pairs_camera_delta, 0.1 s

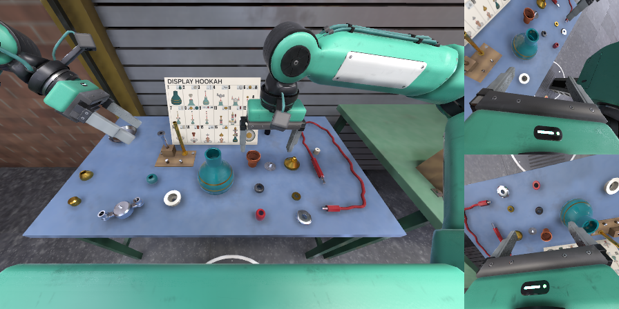R 89 -21 399, 0 67 74, -100 0 0, 110. L -231 -59 356, 64 53 56, 37 42 -83, 110. Base. Head 0 48. Camera 543, 0 -67 -75

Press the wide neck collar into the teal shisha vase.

R: position x=+0 y=+0 z=+0 | L: position x=-40 y=+13 z=+18 rotation rx=+2.9 ry=-7.4 rz=+12.7 | base forward=+0 left=+0 turn_left=+0.0
